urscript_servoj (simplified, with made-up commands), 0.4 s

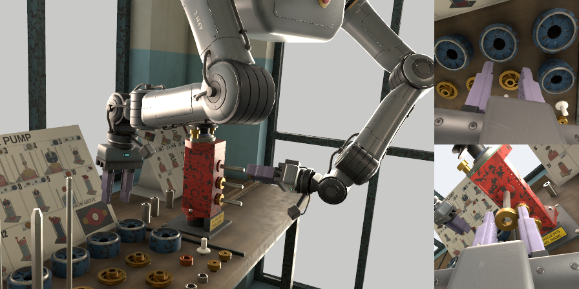R joints -51 17 -51 86 43 56 36, 58 -47 184, 94 34 0, 29 -82 -50, 31. L joints -43 6 -2 127 9 -81 -7, 200 276 136, 6 7 -100, -7 -99 -7, 36. Torso joints 596. Base. Camera -626 778 452, 70 -69 -18, -70 -71 7
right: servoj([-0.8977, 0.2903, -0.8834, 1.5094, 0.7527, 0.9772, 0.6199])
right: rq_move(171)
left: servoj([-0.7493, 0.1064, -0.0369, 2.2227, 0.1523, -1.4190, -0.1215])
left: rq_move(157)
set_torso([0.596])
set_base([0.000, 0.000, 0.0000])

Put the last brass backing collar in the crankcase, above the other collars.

right: servoj([-0.8740, 0.2868, -0.8873, 1.5345, 0.7393, 0.9361, 0.6105])
right: rq_move(192)
left: servoj([-0.7497, 0.1067, -0.0379, 2.2227, 0.1526, -1.4187, -0.1207])
